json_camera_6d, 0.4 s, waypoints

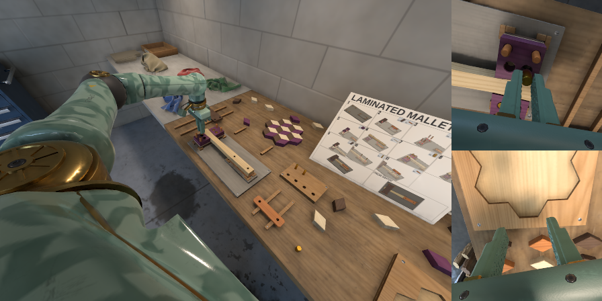R 518 372 206, 0 70 72, 67 -54 52, 48. L -113 -96 741, -1 69 72, -62 -57 53, 13. Base. Camera 554, 0 -69 -72
{"right": {"position": [0.518, 0.372, 0.206], "rotation": [-0.745, -0.478, 0.466, 0.667, -0.536, 0.517], "gripper": 0.048}, "left": {"position": [-0.113, -0.096, 0.741], "rotation": [-0.781, 0.447, -0.436, -0.624, -0.570, 0.534], "gripper": 0.013}, "base": [0.000, 0.000, 0.000]}

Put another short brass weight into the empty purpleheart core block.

{"right": {"position": [0.518, 0.373, 0.207], "rotation": [-0.746, -0.478, 0.464, 0.666, -0.534, 0.520], "gripper": 0.048}, "left": {"position": [-0.114, -0.080, 0.755], "rotation": [-0.781, 0.447, -0.436, -0.625, -0.566, 0.538], "gripper": 0.000}, "base": [0.000, 0.000, 0.000]}
